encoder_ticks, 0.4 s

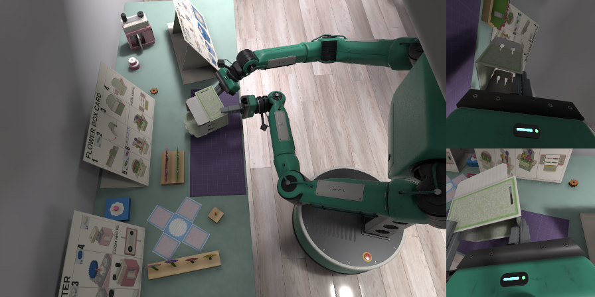R joints 50 30 -47 81 -122 50 -8, 790 -141 913, 60 51 -62, 65 -76 0, 1. L joints 56 -4 -83 71 -37 -98 11, 716 -58 956, 91 42 4, -10 11 99, 0. Torso joints 639. Base. Camera 535 608 1989, 13 -44 -89, -97 -23 -2
2616,2387,1517,2974,664,2622,1959,1,2690,2006,1102,2855,1630,927,2175,0,639,0,0,2048

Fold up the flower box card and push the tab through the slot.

2618,2386,1516,2974,658,2626,1966,0,2697,2010,1099,2867,1652,922,2110,0,639,0,0,2048
